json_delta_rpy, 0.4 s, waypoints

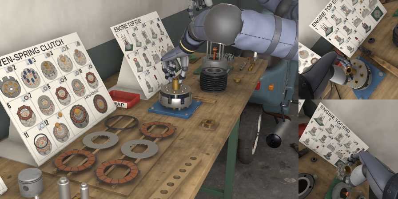R 585 -331 264, 0 0 -100, 100 -1 0, 38, tips 14 20 124, 24 72 125, 6 73 125, -10 43 56, -22 42 51. L 578 16 108, 0 0 -100, -92 40 0, 19, tips 15 -29 124, 24 -63 125, 6 -63 125, -10 -42 56, -22 -42 51. Base. Camera 221 1205 532, 33 -87 -37, -93 -36 0

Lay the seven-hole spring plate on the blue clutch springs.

{"right": {"position": {"x": -0.5, "y": 0.4, "z": 1.1}, "rotation": {"roll": 0.0, "pitch": 0.0, "yaw": 0.5}, "grip": 0.25, "thumb": {"thumb_x": 2.1, "thumb_y": 27.9, "thumb_z": -8.0}, "index": {"index_x": -1.5, "index_y": -13.7, "index_z": -3.3}, "middle": {"middle_x": 0.2, "middle_y": -12.9, "middle_z": -4.0}, "ring": {"ring_x": -0.4, "ring_y": -0.5, "ring_z": -0.3}, "little": {"little_x": 1.1, "little_y": -1.8, "little_z": 1.6}}, "left": {"position": {"x": -2.0, "y": 1.7, "z": -9.4}, "rotation": {"roll": 0.3, "pitch": -0.2, "yaw": 0.0}, "grip": 0.04, "thumb": {"thumb_x": 1.8, "thumb_y": -19.2, "thumb_z": -6.6}, "index": {"index_x": -2.2, "index_y": 10.1, "index_z": -3.2}, "middle": {"middle_x": -0.7, "middle_y": 9.9, "middle_z": -3.8}, "ring": {"ring_x": -0.5, "ring_y": 0.5, "ring_z": 0.6}, "little": {"little_x": 0.4, "little_y": -0.1, "little_z": 0.2}}, "base": {"forward": 0.1, "left": 0.0, "turn_left": -0.1}}
